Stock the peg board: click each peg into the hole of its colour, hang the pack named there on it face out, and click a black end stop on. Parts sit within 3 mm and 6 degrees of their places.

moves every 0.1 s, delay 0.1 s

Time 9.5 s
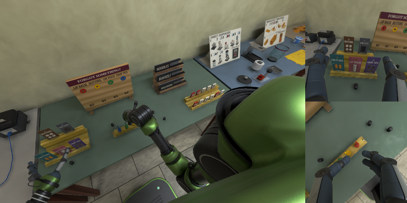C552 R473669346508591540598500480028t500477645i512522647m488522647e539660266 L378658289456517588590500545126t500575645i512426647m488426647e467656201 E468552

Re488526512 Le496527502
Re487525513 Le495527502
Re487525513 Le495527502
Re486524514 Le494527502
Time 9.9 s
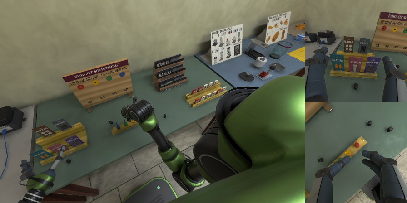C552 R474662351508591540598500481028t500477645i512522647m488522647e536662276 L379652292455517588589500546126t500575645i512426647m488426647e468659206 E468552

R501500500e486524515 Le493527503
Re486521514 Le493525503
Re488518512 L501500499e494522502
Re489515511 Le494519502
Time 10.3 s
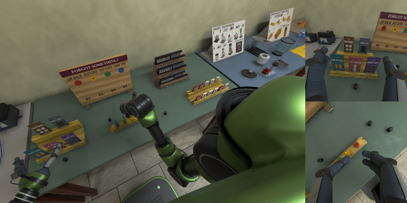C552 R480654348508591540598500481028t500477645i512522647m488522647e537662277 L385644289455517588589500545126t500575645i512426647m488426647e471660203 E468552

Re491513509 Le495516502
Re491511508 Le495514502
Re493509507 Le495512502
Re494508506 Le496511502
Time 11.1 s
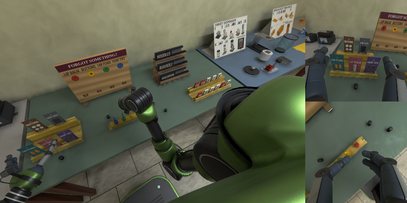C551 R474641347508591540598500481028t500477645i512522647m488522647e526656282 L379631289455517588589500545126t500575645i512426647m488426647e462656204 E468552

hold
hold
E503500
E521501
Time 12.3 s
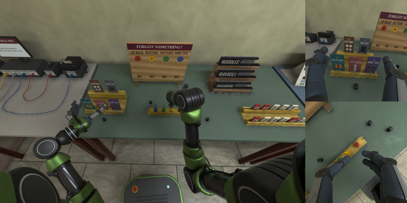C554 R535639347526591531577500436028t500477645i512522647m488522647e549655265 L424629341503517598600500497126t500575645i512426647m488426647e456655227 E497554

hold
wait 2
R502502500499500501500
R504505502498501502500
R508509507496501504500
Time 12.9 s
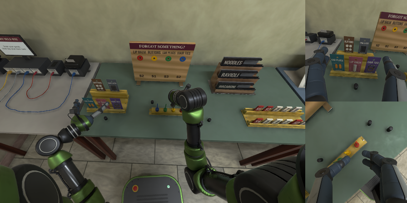C554 R536641345526592531577500436028t500477645i512522647m488522647e550656263 L424630340503517598600500497126t500575645i512426647m488426647e456656226 E497554

R512513512493502506500
R516517517490502509500
R518520520488501511500
R516524518486500512500
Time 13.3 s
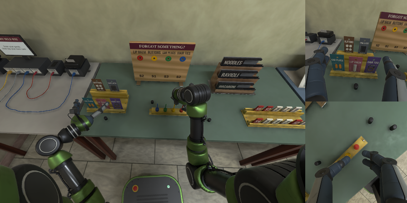C554 R539646350519596522575500434028t500477645i512522647m488522647e551655266 L424630340503517598600500497126t500575645i512426647m488426647e456656226 E497554

R513527515486499513500
R509530510487499512500
R506531506489499510500
R503529502493499506500
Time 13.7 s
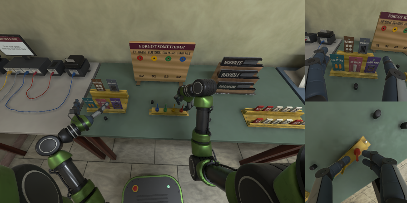C554 R543656354505600505576500435028t500477645i512522647m488522647e554654272 L424630340503517598600500497126t500575645i512426647m488426647e456656226 E497554

R502525500496499503500
R501518499
R500512499
R500506500
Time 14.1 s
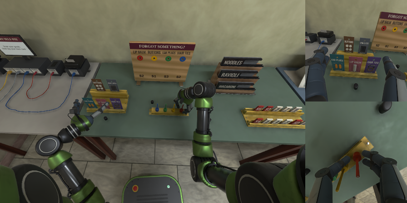C554 R544664355500600500577500436028t500477645i512522647m488522647e555654271 L424630340503517598600500497126t500575645i512426647m488426647e456656226 E497554

hold
hold
R500499499
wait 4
R500499498
hold
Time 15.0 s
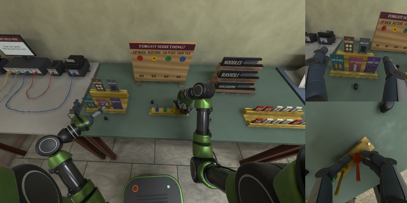C554 R544665355501600500577500436028t500477645i512522647m488522647e555655270 L424630340503517598600500497126t500575645i512426647m488426647e456656226 E497554

hold
hold
R500499499500500501500t500504500i500495500m500495500
R500498500t500505500
Rt500505500i500495500m500495500
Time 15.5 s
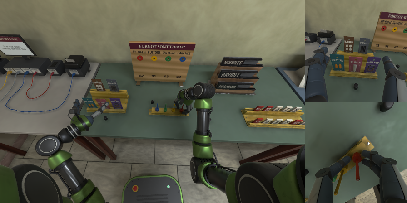C554 R544665355500600500577500436024t500479645i512520647m488520647e555655270 L424630340503517598600500497126t500575645i512426647m488426647e456656226 E497554

Rt500505500i500494500m500494500
Rt500505500i500494500m500494500
Rt500505500i500494500m500494500
Rt500506498i500496498m500495498
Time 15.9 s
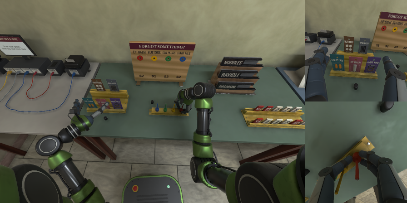C554 R544665355500600500577500436014t500484646i512515647m488515647e555655270 L424630340503517598600500497126t500575645i512426647m488426647e456656226 E497554

R500499499t500517492i500487494m500486494
R500497499t500528484i500479489m500478489
R500493499t500530482i500476488m500475487
R499486499501500500500i500476488m500474487
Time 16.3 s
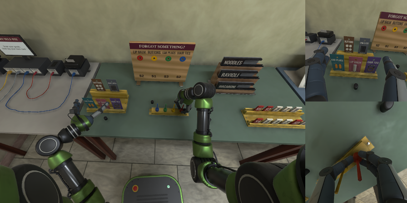C554 R544664355500600500577500436010t500487644i512513646m488514647e555654270 L424630340503517598600500497126t500575645i512426647m488426647e456656226 E497554

R498480500502499499500
R494472502506498497500t500527484i500475488
R489468505510497496500
R482466507514495494500
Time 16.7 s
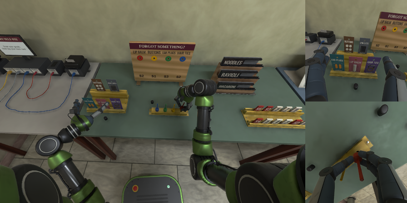C554 R543657355501600504577502437010t500487644i512513646m488514647e555654273 L424630340503517598600500497126t500575645i512426647m488426647e456656226 E497554

R477466509517494493500
R472469512519494492500
R469472514520494492500
R466476516520494492500
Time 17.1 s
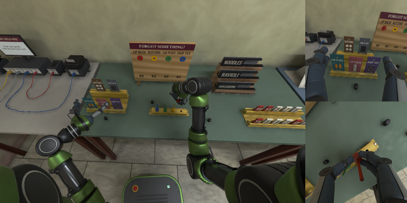C554 R535646360509597524582507443010t500487644i512513646m488514647e552653274 L424630340503517598600500497126t500575645i512426647m488426647e456656226 E497554

R465478516520493491500
R464480517521493491500
R463482518521493492500
R463483519521494492500
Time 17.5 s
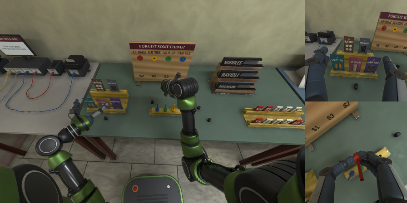C554 R523638366516586548587511452010t500487644i512513646m488514647e547653273 L424630340503517598600500497126t500575645i512426647m488426647e456656226 E497554

R463485520520494492500
R464486521520494492500
R464487521520493492500
R464488522520493492500t500527485m500473486
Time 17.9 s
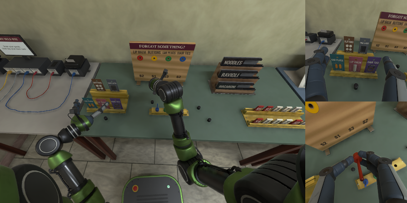C554 R510633374519571568591513461010t500487644i512513646m488514647e543653272 L424630340503517598600500497126t500575645i512426647m488426647e456656226 E497554

R464489523521493492500
R465490524521493492500
R466491525521493492500
R467491527520493491500
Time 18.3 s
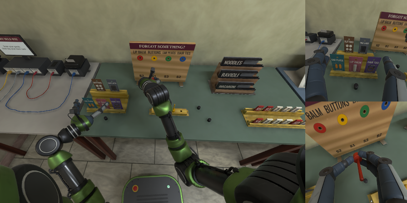C554 R497629383519550584595511471010t500487644i512513646m488514647e540653271 L424630340503517598600500497126t500575645i512426647m488426647e456656226 E497554

R468492529520493491500
R470493531521493492500
R472494532521493492500
R476494533520493492500
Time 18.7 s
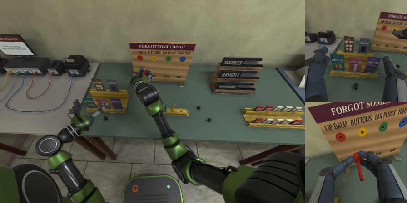C554 R486626394516527595598507481010t500487644i512513646m488514647e537652273 L424631340503517598600500497126t500575645i512426647m488426647e456656226 E497554

R480494533518494493500
R487496530515495494500
R492497524512496496500
R496498516508498497500
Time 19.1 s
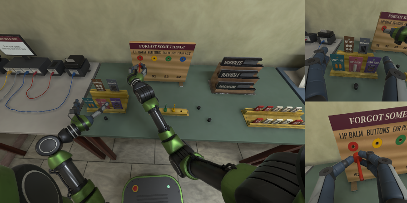C554 R480624404512507599599502488010t500487644i512513646m488514647e534649278 L424631340503517598600500497126t500575645i512426647m488426647e456656226 E497554

R498498508
R500499503
R500499500500499500500 L501499499
hold
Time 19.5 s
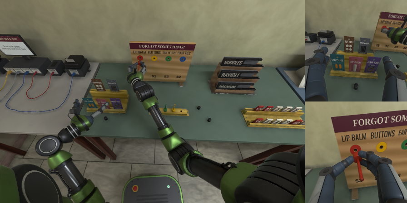C554 R478623408510500599599500490010t500487644i512513646m488514647e533648280 L424630339503517598600500497126t500575645i512426647m488426647e456656226 E497554

hold
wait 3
R502499499t500526486m500472485
hold
hold
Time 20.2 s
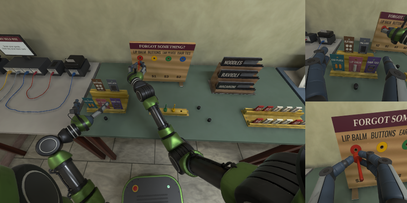C554 R478623408509500600600500491010t500487644i512513646m488514647e533648280 L424630340503517598600500497126t500575645i512426647m488426647e456656226 E497554

hold
R501499501
R501499503500501500500
R501498506
R500498509
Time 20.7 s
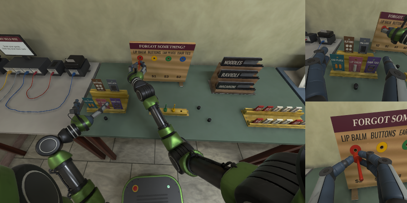C554 R479624409510500600600500490010t500487644i512513646m488514647e533648281 L424630340503517598600500497126t500575645i512426647m488426647e456656226 E497554

R501498512500501500500
R501499513
R501499512499501500500
R501498511
